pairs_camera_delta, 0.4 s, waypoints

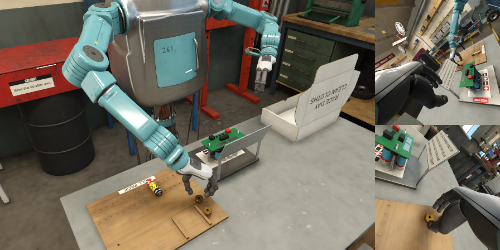R 34 201 852, 0 83 56, 100 1 -1, 33, tips 16 23 124, 24 71 126, 6 71 125. L 267 -127 1044, -10 97 20, 23 -17 96, 30, tips 15 -24 124, 24 -69 125, 6 -69 125. Base. Camera 1557, 0 -83 -55

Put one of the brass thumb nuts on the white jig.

R: position x=+2 y=+23 z=+16 rotation rx=+0.0 ry=+0.0 rz=-0.1 grip=+1 thumb thumb_x=+0 thumb_y=+0 thumb_z=+0 index index_x=+0 index_y=-1 index_z=-1 middle middle_x=+0 middle_y=+0 middle_z=-1 | L: position x=+0 y=+0 z=+0 grip=-1 thumb thumb_x=+0 thumb_y=+0 thumb_z=-1 index index_x=+0 index_y=+0 index_z=+0 middle middle_x=+0 middle_y=+0 middle_z=+0 | base forward=+0 left=+0 turn_left=+0.0
